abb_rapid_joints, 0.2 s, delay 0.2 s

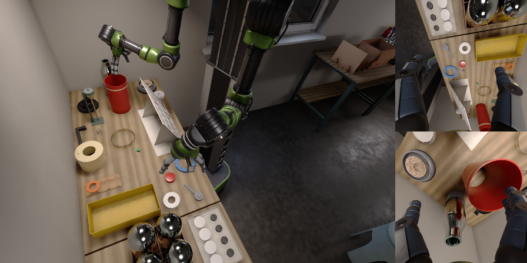R joints 57 0 106 -39 -105 -99, 230 -560 274, 2 5 -100, 86 51 4, 126, tips 0 -85 140, 12 84 141, -12 84 141. L joints 19 2 123 31 -97 139, 474 293 390, 0 0 -100, 83 -56 0, 126, tips 0 75 145, 12 -74 147, -12 -74 147. Torso joints 798. Base. Camera 766 570 1041, -52 -42 -74, -72 69 11
T_ROB_R: MoveAbsJ [56.9,-0.4,106.2,-39.0,-105.1,-99.4], vmax, fine, tool0;
T_ROB_R: g_MoveTo 126.1;
T_ROB_R: Set_thumb [0.0,-84.6,139.5];
T_ROB_R: Set_index [11.5,83.7,140.9];
T_ROB_R: Set_middle [-11.5,83.8,140.7];
T_ROB_L: MoveAbsJ [18.6,2.1,123.3,31.1,-97.4,139.0], vmax, fine, tool0;
T_ROB_L: g_MoveTo 126.1;
T_ROB_L: Set_thumb [0.0,75.2,145.4];
T_ROB_L: Set_index [11.5,-74.1,146.5];
T_ROB_L: Set_middle [-11.5,-74.1,146.5];
Set_torso [797.6];
Set_base [0.0,0.0,0.0];

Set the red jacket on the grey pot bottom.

T_ROB_R: MoveAbsJ [43.1,-2.2,106.3,-40.5,-99.4,-101.0], vmax, fine, tool0;
T_ROB_R: Set_thumb [0.0,-84.9,139.4];
T_ROB_R: Set_index [11.5,84.2,141.1];
T_ROB_R: Set_middle [-11.5,84.4,140.8];
T_ROB_L: MoveAbsJ [18.7,2.0,123.4,31.1,-97.4,139.0], vmax, fine, tool0;
Set_base [0.0,-0.2,0.0];
